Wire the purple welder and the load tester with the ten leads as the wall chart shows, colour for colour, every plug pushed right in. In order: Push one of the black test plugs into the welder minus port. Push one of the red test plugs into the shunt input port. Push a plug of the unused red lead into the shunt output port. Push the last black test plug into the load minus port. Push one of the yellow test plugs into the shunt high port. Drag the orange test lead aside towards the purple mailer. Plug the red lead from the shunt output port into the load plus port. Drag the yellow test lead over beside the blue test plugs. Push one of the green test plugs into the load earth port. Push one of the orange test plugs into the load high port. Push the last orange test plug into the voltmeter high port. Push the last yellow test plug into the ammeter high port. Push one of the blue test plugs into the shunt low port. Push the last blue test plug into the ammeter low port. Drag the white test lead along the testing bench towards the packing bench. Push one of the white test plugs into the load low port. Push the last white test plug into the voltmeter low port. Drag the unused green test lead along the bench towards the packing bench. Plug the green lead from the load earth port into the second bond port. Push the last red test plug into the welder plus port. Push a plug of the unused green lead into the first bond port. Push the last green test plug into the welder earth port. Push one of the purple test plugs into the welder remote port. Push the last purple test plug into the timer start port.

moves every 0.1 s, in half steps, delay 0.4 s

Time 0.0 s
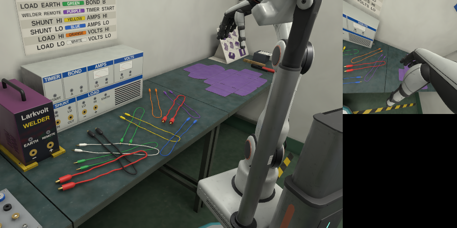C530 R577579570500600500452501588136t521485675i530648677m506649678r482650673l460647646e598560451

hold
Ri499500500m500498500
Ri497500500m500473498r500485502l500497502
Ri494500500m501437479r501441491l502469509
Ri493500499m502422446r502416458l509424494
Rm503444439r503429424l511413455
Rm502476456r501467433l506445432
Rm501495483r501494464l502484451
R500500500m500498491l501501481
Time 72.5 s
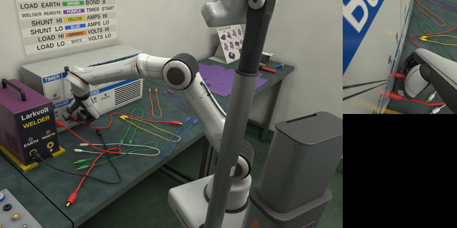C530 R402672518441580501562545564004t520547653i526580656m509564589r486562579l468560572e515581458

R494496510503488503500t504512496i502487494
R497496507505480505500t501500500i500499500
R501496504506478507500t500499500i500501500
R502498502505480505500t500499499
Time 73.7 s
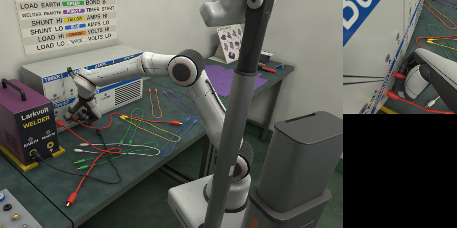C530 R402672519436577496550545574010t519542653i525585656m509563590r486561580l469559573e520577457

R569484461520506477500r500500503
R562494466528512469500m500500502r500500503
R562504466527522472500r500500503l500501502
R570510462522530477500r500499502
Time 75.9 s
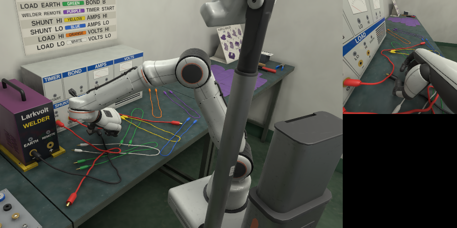C530 R437674506470588537578500563016t524540655i524593656m509561606r486557594l470556584e524572445

R499528504
R502524500
R502516500
R502506500
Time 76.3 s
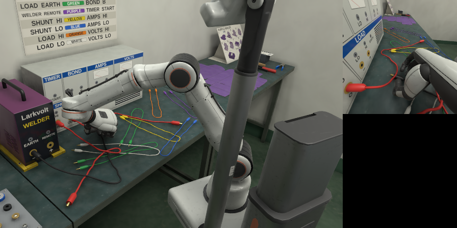C530 R433678511474588539584500555016t524540655i524593656m509561606r486557594l470556584e516577447

hold
hold
Rt500503500i500498500
Rt500505500i500495500
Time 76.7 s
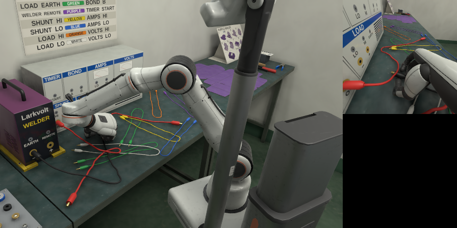C530 R433683511474588540583500555016t524540655i525593656m509561606r486557594l470556584e513579448

hold
Rt500503500i500495500
Rt500502500i501495500
hold
Rt500503500i501495500
Rt500503500i500495500
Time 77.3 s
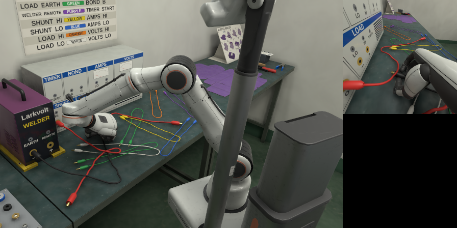C530 R433683511474588540583500555010t524544655i525589656m509561606r486557594l470556584e513579448

Rt500503498i500496498m499500499r500500499
Rt501513494i502488493m500500496r500500496l500500497
Rt502521489i504480488m500499495l501500496
Rt503523488i505479487m500500495r500500496
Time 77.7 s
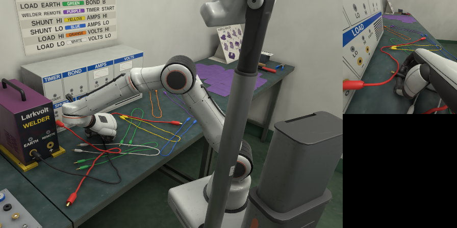C530 R433683511474588539583500555006t525546655i526585657m509561606r486557594l470556584e513579448

Rt504525488i505477487m500500495r500500496l501501496
Rm500500495r500500496
Rm500500496r500501496l501501497
Rm500500496r500501496l500501497
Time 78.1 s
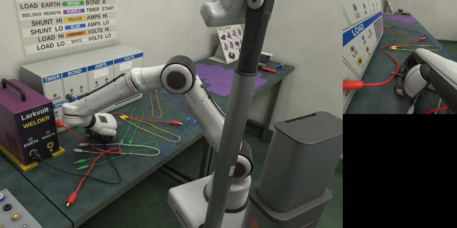C530 R433683511474588539583500555003t524548654i526582655m509561602r486557591l470556582e513579448

Rm500500496r500501496l500501497
R505498495m500500496r499501496l500501497
R517494476
R530486457m500501497r499501497l500501498
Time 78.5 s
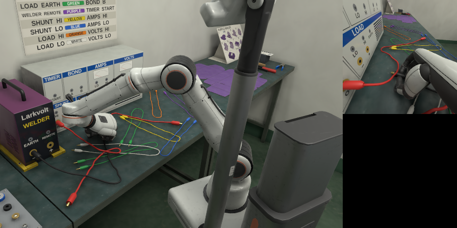C530 R433683511474588540583500555002t524548654i526582656m509561596r486557586l470557578e513579448

R531468454
R524452470497498503500m500502498r500502498l500501498
R505444503488492509500
R491448535477484515500
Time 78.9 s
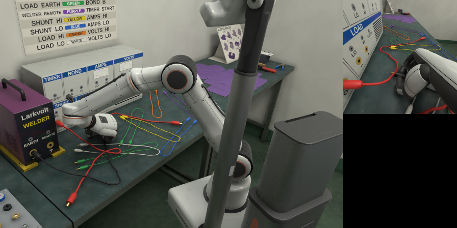C530 R434683509474588539583500555002t524548654i526582656m509561592r486558582l470558574e515578447

R487468556470476521500r499502499
R489484562467472526500
R488480558472472531500
R484470550482478532500
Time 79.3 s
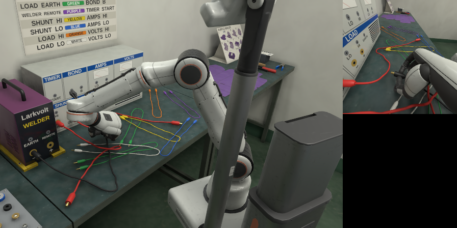C530 R438674503470588536582505558003t524548654i526582656m509563589r486560580l469559572e524572444

R479480543492484528500
R475502538496490521500
R479520527499496513500
R485526517
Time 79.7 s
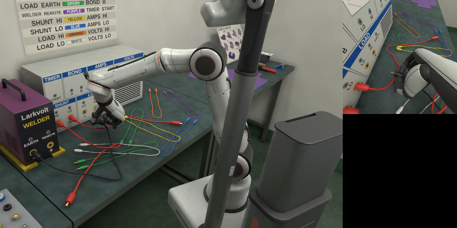C530 R434670513450586508567532567003t524548654i526582656m509564589r485561579l469559572e536567449

R494518510501500504500
hold
R504496499
hold
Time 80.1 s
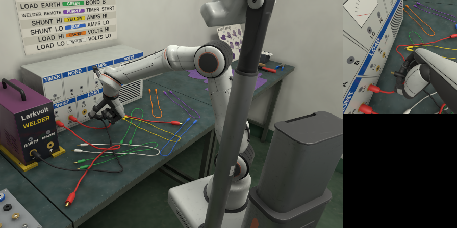C530 R428669520437578500555545571003t524548654i526582656m509564589r485561579l469559572e538566452

hold
hold
hold
R486500511500500498500
